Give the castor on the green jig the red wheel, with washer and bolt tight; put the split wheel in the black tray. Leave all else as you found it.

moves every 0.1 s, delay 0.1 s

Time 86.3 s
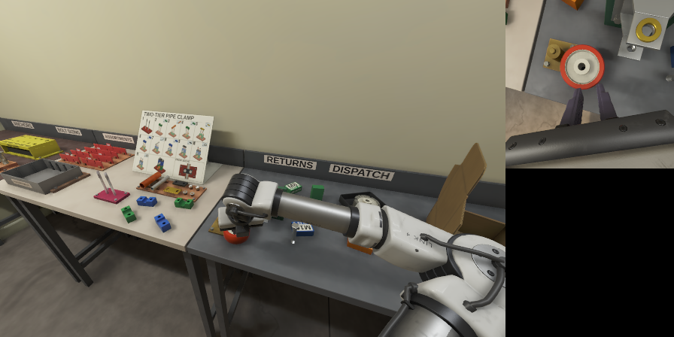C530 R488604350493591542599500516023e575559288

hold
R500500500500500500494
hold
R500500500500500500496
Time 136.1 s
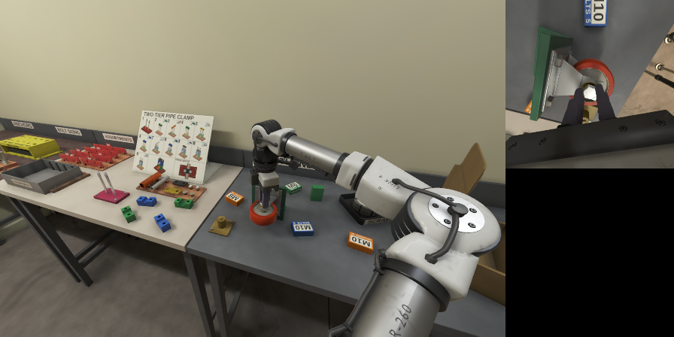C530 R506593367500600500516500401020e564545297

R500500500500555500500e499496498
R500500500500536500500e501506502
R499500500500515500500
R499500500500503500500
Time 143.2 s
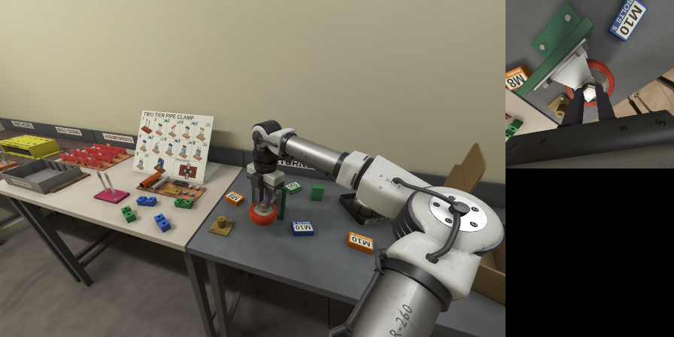C530 R507593367500600501562500422020e564544296

R499500499499558500500e500503502
R499500499499558500500
R499500500499557500500e498492498
R499500500500545500500
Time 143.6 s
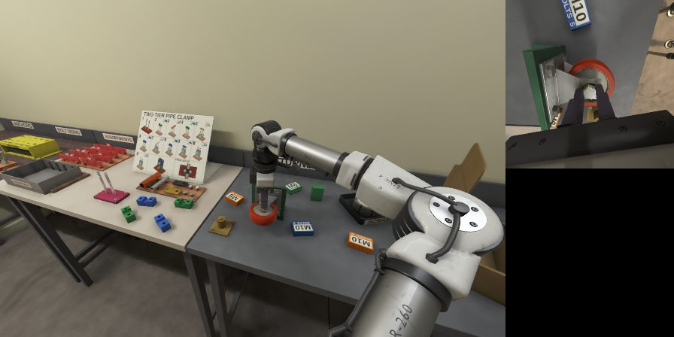C530 R506593367500600500487500401020e564544296

R499500500500525500500
hold
hold
hold
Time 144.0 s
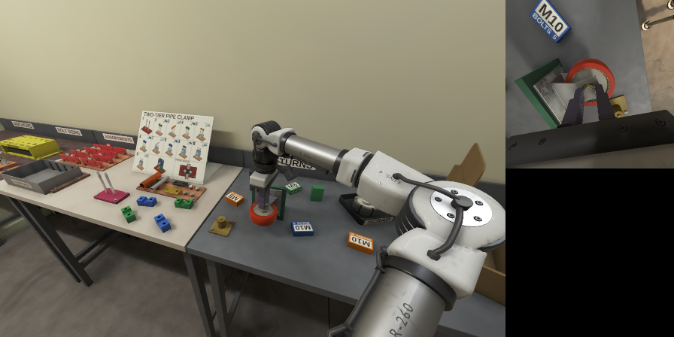C530 R507594367500600500456500410020e563541296

R499500500500499500512
hold
hold
hold
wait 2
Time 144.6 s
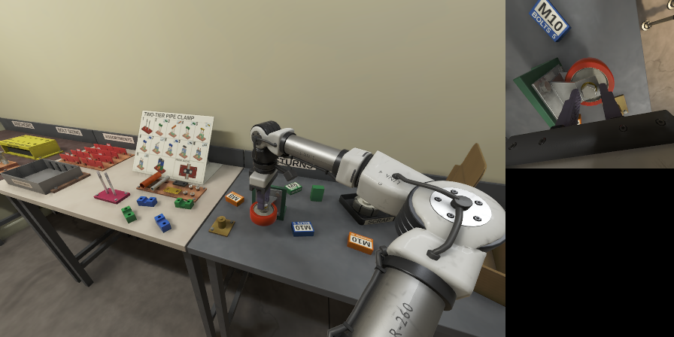C530 R506594367500600500457500410032e563541296

R501500500500488500500
R501500500500467500500
R500500500499449500500
R499500500499443500500e504520507
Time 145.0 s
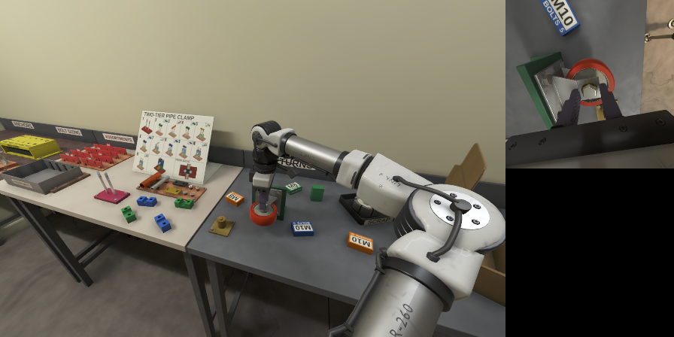C530 R507594367500600500484500401032e564543296

R500500500500442500500
R500500500500442500500
R500500500500442500500
R499500500500442501500
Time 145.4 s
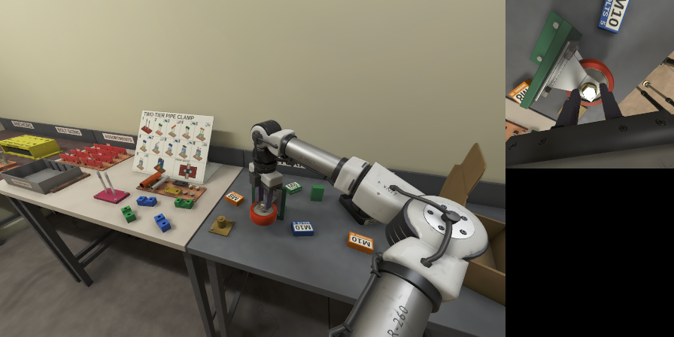C530 R506593367500600500560500420032e565550299

R500500500500442500500e501509503
R500500500500442500500e500501500
R500500500500442500500
R501500500500442500500e501500499
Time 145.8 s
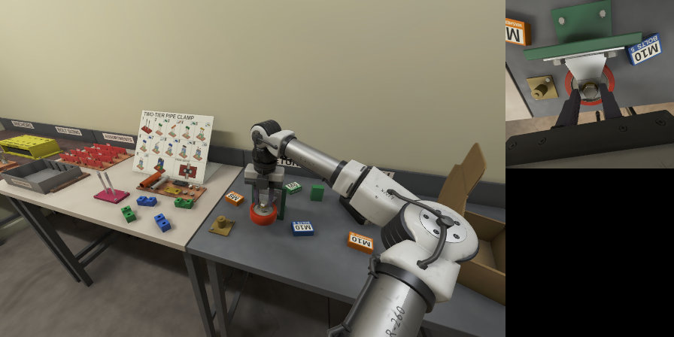C530 R506593367500600500599500488032e565553300

R500500500500442500500e500497499
R500500500500442500500
R500500500500442501500e500503501
R500500500500442501500e500498499
